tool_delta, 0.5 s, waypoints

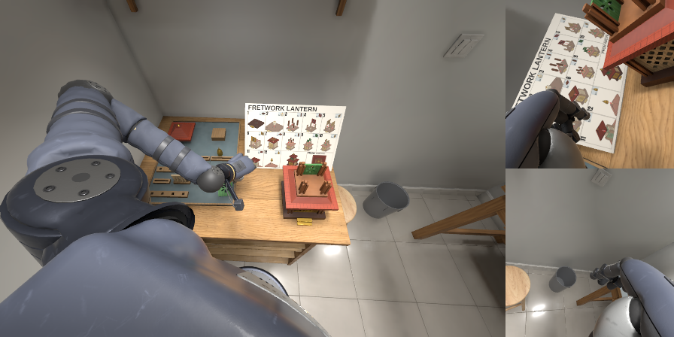R 513 236 155, 0 100 0, 57 0 82, 96, tips 15 -12 123, 21 106 124, 4 106 125, -13 107 122, -28 104 102. L -30 599 380, -5 93 37, -79 19 -58, 51, tips 15 -2 125, 15 -93 127, 6 -44 75, -10 -40 66, -21 -39 60. Base. Head 35 56. Camera 768, 0 83 56, 100 0 0

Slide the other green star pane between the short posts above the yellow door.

R500500501t500500500 L470541551507484533492t500491500i500502500m500500498r500500498l501500498 B500500500 E499500
